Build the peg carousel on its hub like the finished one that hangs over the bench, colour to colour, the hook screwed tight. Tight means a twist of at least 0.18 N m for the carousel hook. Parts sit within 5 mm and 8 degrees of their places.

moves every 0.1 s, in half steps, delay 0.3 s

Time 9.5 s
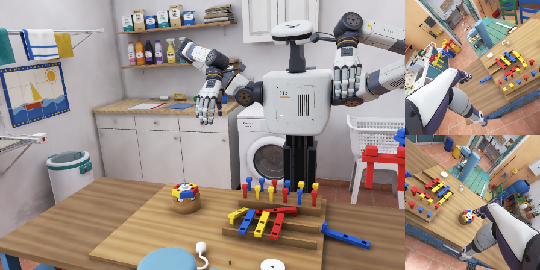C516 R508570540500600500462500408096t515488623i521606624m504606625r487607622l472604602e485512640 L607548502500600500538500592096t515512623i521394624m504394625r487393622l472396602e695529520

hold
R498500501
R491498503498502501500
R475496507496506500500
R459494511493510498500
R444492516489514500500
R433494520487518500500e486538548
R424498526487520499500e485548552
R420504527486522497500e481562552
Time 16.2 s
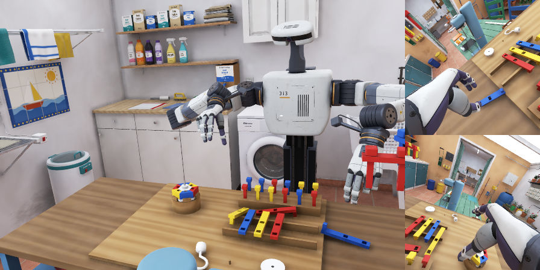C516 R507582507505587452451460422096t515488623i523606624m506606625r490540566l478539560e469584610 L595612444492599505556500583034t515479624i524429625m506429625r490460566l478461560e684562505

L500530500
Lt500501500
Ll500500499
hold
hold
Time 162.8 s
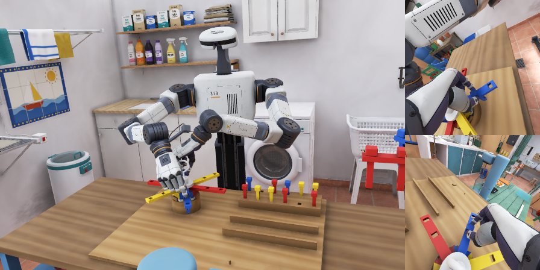C516 R479616484533594499509495401002t517537623i515563625m507545563r490543556l478541551e421588580 L476617526495600500599505511004t515466623i515439625m507455563r490457556l478458551e576594552

Rt500491499i500507499m500500502r500499502l500499501 L499490498t500499499i500500499
Rt499490500i500506500m500499506r500497503l501497503 L499476498t500501499i500499499
Ri500501501m499500507r500498506l501498505 L510462498500496500500t500506500i500496500m500500502r500500503l500501501
Rt498495501m499500506r500499504 L528454494500490500500t500508501m500501507r500501504l501502505
R501492502t499501501i500498500m499500506r500500507l500500506 L557462486500480500500t500506501m499502508r500504505l501501504
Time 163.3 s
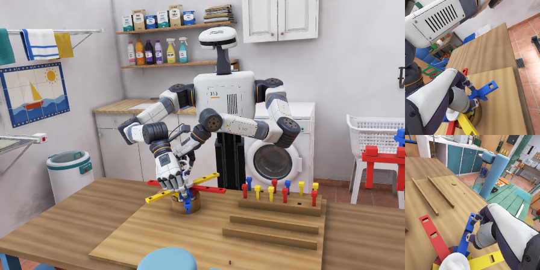C516 R478616483533594499509496400013t517529623i515569625m507544564r490542557l478541552e421587580 L476616526496600500599504511008t515468623i515436625m507455563r490457556l478458551e575593552

R501478502t500510499i501492498m500499503r500500503l500500503 L587482476501470497500m499501507r500502505l501502504
R510462503499496503500t501517496i502486496m500500498r500501499l500501499 L612498469501462497500i500499500m499500505r500500504l501502503
R526452512500488504500t499499500i499500500m500500502r500500501l501500501 L624504465501458497500m500500502r500499503l501501503
R552462526501474508500m500500502e512474485 L630506465502456499500m500500502r500500502e608504522
R581482541499456513500r500500502l500500502 L630504465502456499500r500500502
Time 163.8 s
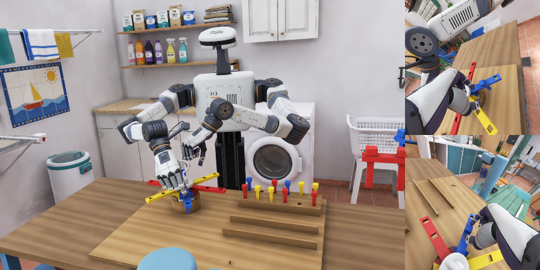C516 R478613484533594499509496400009t516530624i516565625m506543573r490540565l478539559e421586580 L489607522496600499596504528017t515476624i515431625m506457571r490460562l478461556e584590551

R602500552496444518500t500496501i500503501m500500501r500500501l500500501 L630504465501456497500l500499501
R615506558494438519500 L628504466501456497500r500500501
R619506563494436517500 L630506465501456497500
R620506567491434516500 L630504465501456497500l500500501
R618506565488436515500 L625504464503456497500
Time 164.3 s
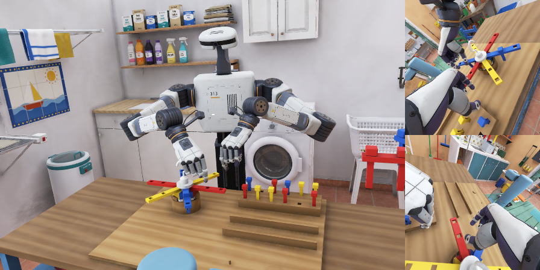C516 R496607493521598506542497409014t515526624i515568625m506543574r490540566l479539560e425582576 L523608513498600499578502563017t515476624i515430625m506457574r490459566l479461559e611592557

R615508562488438515500e561494473 L624504465503456497500
R601510554489446510500e556494477 L610508470502462499500
R575516543490458508500 L585514477500472500500
R546522528493474505500 L552522485499482498500
R519526512498488501500 L521526492
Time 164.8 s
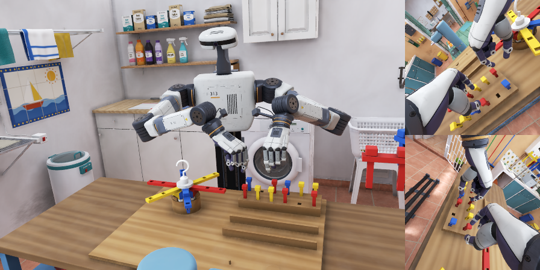C516 R526609510503600504585500447015t515526624i515568626m506543574r490540566l479539560e440582569 L556610504500600501547500588017t515476624i515430625m506457574r490459566l478461560e631590568

R503522501 L503522497
R497512499 L497512499500500500500
R500504500500500500500
L501500502
hold
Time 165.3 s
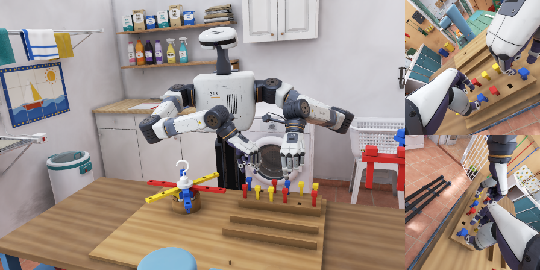C516 R535614515500600500592500462015t515526624i515568626m506543574r490540566l479539560e446584567 L566615501500600500538500593017t515476624i515430625m506457574r490459566l478461560e637591573

hold
R498506501 L500506500
R498514501 L500514500e503498503
R500526500 L501526502
R500530500t500506500i500494500 L501530502t500496500i499505500
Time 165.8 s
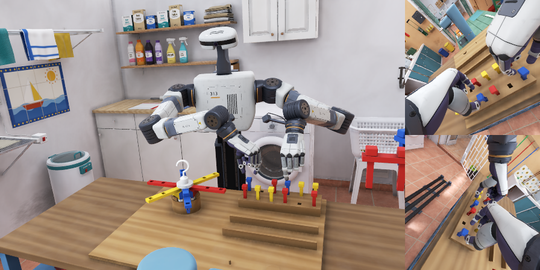C516 R535615515500600500593500462015t515526624i515568626m506543574r490540566l479539560e446584567 L566615502500600500537500593017t515476624i515430625m506457574r490459566l478461560e637591574

R500530500 L500530500
R500522500t500506500i500494500 L500522500t500496500i500506500
R500512500t500505500i500493500 L500512500t500496500i501506500
Rt500500499i500495500 Li501506500
Rt500505498i501494498m500500499l500500499 Lt500496500i501506500
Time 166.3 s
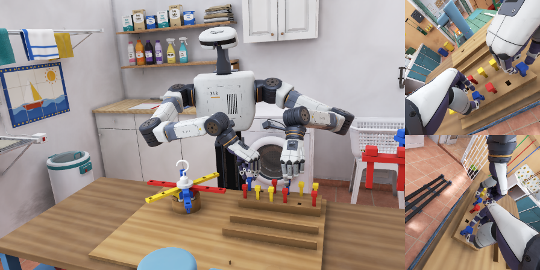C516 R535621515500600500593500462008t515531625i515563626m506543574r490540566l479539560e446587568 L566621502500600500537500593012t515473624i515434626m506457574r490459566l478461560e638592575

Rt501511497i502490496m500500497r500500497l501500498 Lt501500500i500502499
Rt502517495i503487495l501500497 Lt501494499i501507498m500500499r500500499l501500499
R500498500t502516495i502487495m500500497r500500497 L500498500t501489497i501511496m500500497r500500497l501500497
R500486500i502486495m500500497r500500497l501500497 L500484500t501485495i502513495
R500468500m500500497r500500497 L500466500m500500497r500500497l501500497
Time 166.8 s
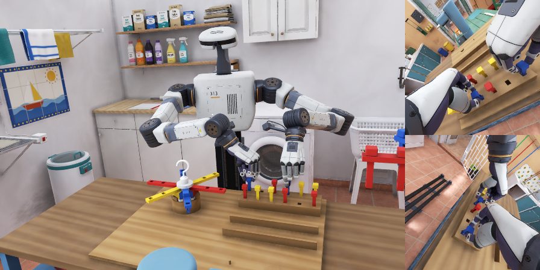C516 R535622515500600500593500462005t515532624i516560626m506543572r490540564l479539558e446588568 L566622502500600500537500593008t515471625i516439626m506457574r490459566l478461560e638593575

R494438496498504501500m500500497r500500497l501501498 L498432501t501485496i502514496m500500497r500500497l501500497
R485418488498508501500m500500497r500500497l500500498 L492406503500502500500m500500497
R464420471500520500500 L470402511500510500500t501486496i502515495m500500497r500500497l500500498
R442434451502534499500t502514496m500500497r500501497l500500498 L444418521500518500500m500500497l500500498
R421448435500544500500e467456504 L414448532500528500500m500500497r500499497l500500498
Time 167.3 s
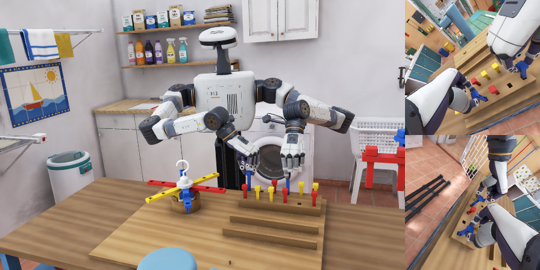C516 R534613514500600500592500460004t515533624i516560626m506544568r490540560l480539555e446585567 L566612502500600500537500593005t515469624i516440626m506457570r490460561l479461555e637591574

R406456424500552500500 L389474541500538500500e445492456
R403462421500556500500m500501498r499501499l500501499 L377492547502542499500m500500497r500499498l500499499e437498457
R402464419500556500500 L373498549500542500500
R405472420498556501500 L375500548500542500500
R405482420498556501500r500502499l500501499 L376500550500542500500m500499499r499499499l500499499
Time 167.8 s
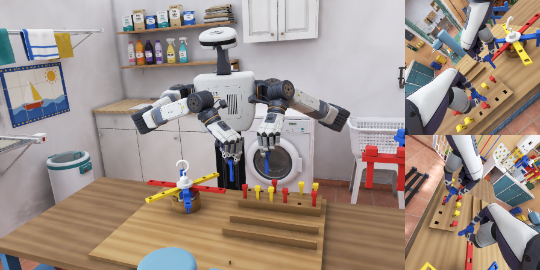C516 R518599501500600500576500435005t515532624i516560626m506544565r490541557l479539552e440574567 L549598508500600500555500584006t515469624i516441626m506456566r490459558l479461553e628585564

R407494421498554501500 L373500549500542500500
R411504426500552500500 L371502550501542502500
R429518441500542500500 L373500549501542502500
R448526457499530503500 L376500550500542500500
R475530477499516503500 L378498549498542501500
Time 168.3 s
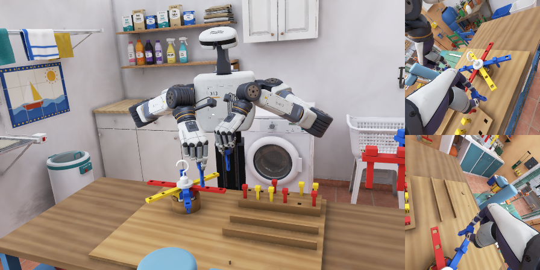C516 R491593479500600500530500405005t515532624i516560626m506545563r490543556l478541551e438567567 L513597522501600500584499554006t515469624i516441626m506455563r490458556l478459551e607586554

R491526493 L382500545501540502500
R499516498 L403500538501532502500
R500506500498500501500 L427502529501524502500
L461508516498512501500
L486512507498504501500
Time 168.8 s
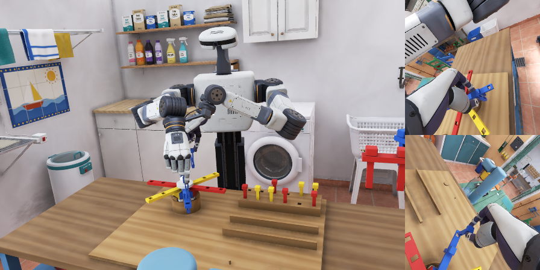C516 R482598471500600500511500401005t515532624i516560626m506545563r490543556l478541551e441568566 L484597533501600500597499523006t515469624i516441626m506455563r490458556l478459551e580584549

L498510501
L502504499501500502500
hold
L500500500
hold
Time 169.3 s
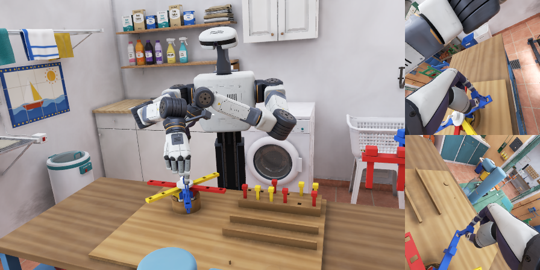C516 R482599471500600500511500401005t515532624i516560626m506545563r490543556l478541551e440568566 L473599538500600500599500511006t515469624i516441626m506455563r490458556l478459551e571584550

R499500503500502500500
R497502503497506499500 L500502500501498502500
R495506504495508498500 L500506500501496504500e508502499
R497508503 L500508500
R498508501 L501510502
R500508500 L501508502
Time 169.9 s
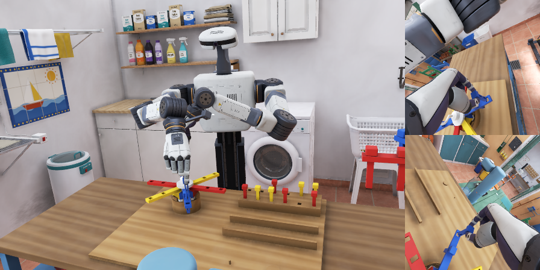C516 R481599471500600499510499400005t515532624i516560626m506545563r490543556l478541551e439569567 L474599538499600500599501512006t515469624i516441626m506455563r490458556l478459551e571585550

R500508500 L502508499
R500508500 L499506498
L500506500
L500502500
hold
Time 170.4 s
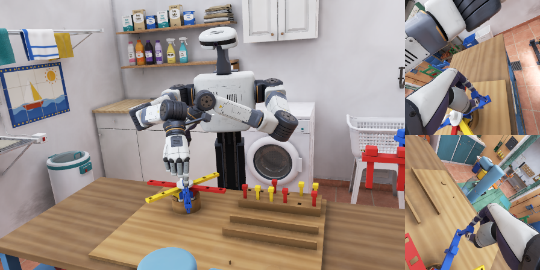C516 R481601472501600497507497400005t515532624i516560626m506545563r490543556l478541551e438570568 L474601538498600501599502513006t515469624i516441626m506455563r490458556l478459551e573586550

hold
R500504500t504525491i504476490m500500501r500500501l500500501 L500502500t502475490i504524489m500500501
R500508500t506538481i507464479 L500508500t505462481i508536479l500500501
R500520500t507541478i509461476e496502501 L500520500t506458478i508539475r500499500l500499500
R500534500t506541477i509460475m500500499 L500534500i506540474m500500499
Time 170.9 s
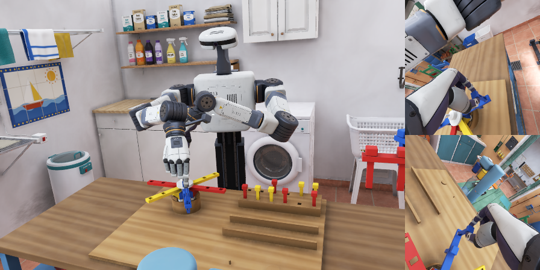C516 R481602472501600497508497400005t515532624i516560626m506545563r490543556l478541551e438571568 L474602538498600501599502513006t515469624i516441626m506455563r490458556l478459551e573587550

R498550501r500500499l501501500 L501550497
R499562496503500501500t506540478i509459475 L500562496t509460479r500500499
R496566495 L500566494
R497564497t506538479 L499564496
R497552499 L499554496
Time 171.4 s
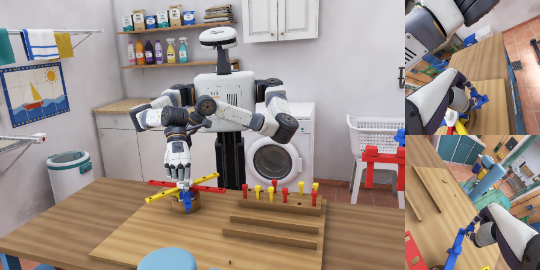C516 R481607472501600496508496400003t516535623i515561625m507545563r490543556l478542551e437572568 L474607538497600500599503513004t513466623i516440625m506455563r490457556l478458551e574589551

R497542499 L499544498
L499530496
R497520497
hold
hold
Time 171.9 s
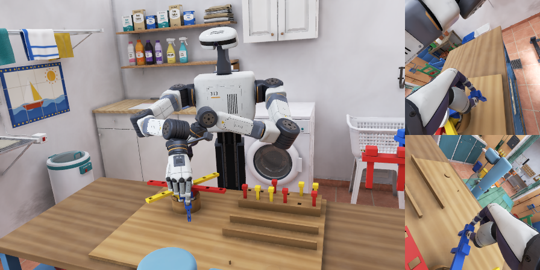C516 R481616472500600497508497400003t516535623i515561625m507545563r490543556l478542551e437578569 L474617538497600500599503513004t513467623i516440625m506455563r490457556l478458551e575595553

R497510497 L499508496
R497502497t503530486i507466483 L499498496t507469486i506533483
R499500496t501511497i502487496 L499496496t502489497i501512496
R499498498t500499500i500501500 L499496498t500501500i500499500
Rt500498500i500504500 Lt500502500i500496500
Rt500496500i500505500 L499496498t500499499i501500500
Rt500491500i500508500m500501504r500498503l500498502 L500482500t500500499i500499500
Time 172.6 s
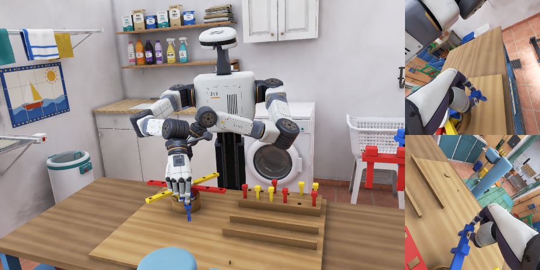C516 R481616472500600498508498400004t516534624i515561625m507545563r490543556l478542551e437577569 L474617538498600501599502513005t514468624i516440625m506455563r490457556l478458551e575595552

Rt499491500i500505500m500499504r500497504l500499503 L502468499t500506500i499494500m500500502r500501502l500501501
Ri500502500m500500506r500499505l501498506 L516456492502496499500t501508501i499492500m500501505r500501504l501502503
Rm500500506r500499503l500500504 L535456481504490500500t501505501i499494500m500501504l501502506
R500500500t499501501m500500506r500500502l500500503 L569472462507482502500i499498500m500501507r500501506l500500504
R502498499m500500502r500500502l500500502 L595492446509474501500t501500500m500500506l500500502
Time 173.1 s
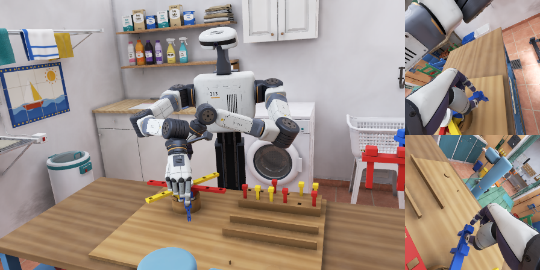C516 R481616471500600498508498400016t516526624i515570626m507545566r490541559l478541553e437577568 L474613537498600501599502513010t513471623i516436626m506455563r490458556l478458551e575593552

R502484499t500501500m500500502r500500502 L611504438509470501500i500501500m500500503r500501505l500500502
R504468500r500500502 L618506433510468503500m500500502r500500502e598504513
R518456508499502498500r500500502l500499501 L620506432512466504500m500500502r500500502
R539456520500506494500m500499501r500500502 L621504434512466504500l501500501
R569472532501514491500r500500502e509488497 L619504435510466505500
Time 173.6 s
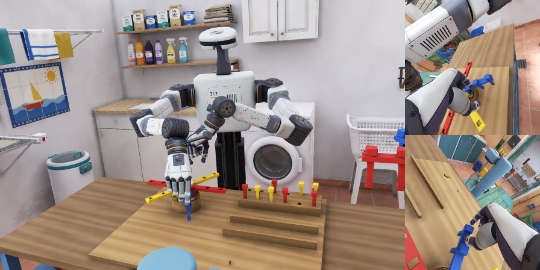C516 R481615472500600498508498400018t515524625i515570626m507544572r490541563l478540558e437577568 L489607529497600505596501528017t514476624i515430626m507457572r490459563l478460556e589592552

R595492544501518487500e519500493 L621504434508468504500
R614506554503520484500l501500500e530508489 L621504434508468505500l500501501
R620510558503522484500 L621504434508466505500m500500501
R621508558501522485500 L619506435508466505500
R621506558500522483500 L619504435508466505500
